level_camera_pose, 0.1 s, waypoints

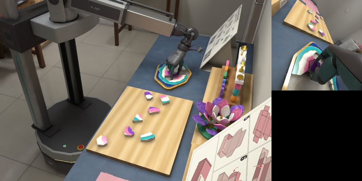R 218 852 1228, 0 100 0, -77 0 -63, 17, tips 15 21 122, 15 75 123, 7 32 70, -8 29 65, -17 31 57. Base. Camera 1682, 0 62 79, 100 0 0
R555713557500600500423500437017t500500500i500500500m500500500r500500500l500500500 B500500500

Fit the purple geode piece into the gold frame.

R555714557499600500422499437003t501517496i502483497m500500501r500500499l500500501
